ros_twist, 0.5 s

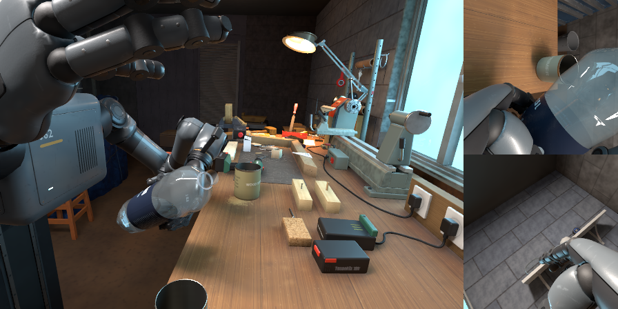R 469 -308 462, 75 64 15, 53 -72 44, 96, tips 17 -13 122, 29 106 124, 6 107 125, -18 107 121. L 356 -50 181, -66 -75 -7, -43 30 85, 80, tips 16 -2 125, 28 -100 125, 6 -98 125, -17 -98 121. Camera 544 -523 428, -9 96 -27, 99 10 4

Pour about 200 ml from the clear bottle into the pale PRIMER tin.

right_twist: {linear: {x: 0.000, y: 0.000, z: 0.000}, angular: {x: 0.00, y: 0.00, z: 0.00}}
right_gripper: {position: 0.096}
right_thumb: {thumb_x: 0.000, thumb_y: 0.000, thumb_z: 0.000}
right_index: {index_x: 0.000, index_y: 0.000, index_z: 0.000}
right_middle: {middle_x: 0.000, middle_y: 0.000, middle_z: 0.000}
right_ring: {ring_x: 0.000, ring_y: 0.000, ring_z: 0.000}
left_twist: {linear: {x: -0.062, y: -0.017, z: -0.058}, angular: {x: 0.30, y: 0.38, z: -0.37}}
left_gripper: {position: 0.065}
left_thumb: {thumb_x: 0.000, thumb_y: 0.000, thumb_z: 0.000}
left_index: {index_x: 0.000, index_y: 0.000, index_z: 0.000}
left_middle: {middle_x: 0.000, middle_y: 0.000, middle_z: 0.000}
left_ring: {ring_x: 0.000, ring_y: 0.000, ring_z: 0.000}
